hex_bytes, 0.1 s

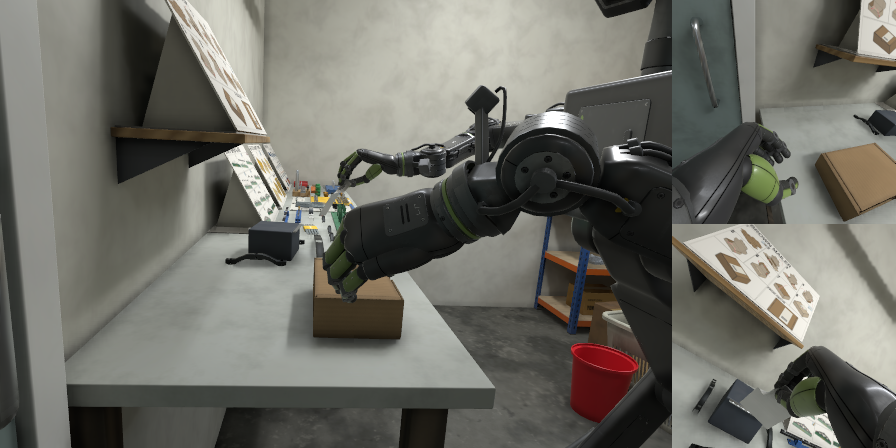R 26 96 1042, -71 70 5, -70 -71 4, 0, tips 15 43 123, 21 53 125, 4 53 124, -13 50 121, -28 51 110. L 46 135 456, -4 71 70, 100 -1 7, 29, tips 15 -25 124, 21 -68 125, 4 -68 125, -13 -69 122, -27 -71 109. Base. Camera 1144, 1 19 98, 100 -5 0

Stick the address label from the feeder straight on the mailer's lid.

90180D7F680082C7CFFFF800800800800800800800800800800800800800800800807806801800800800C6B800800800800800800800800800800800800800800800800800800
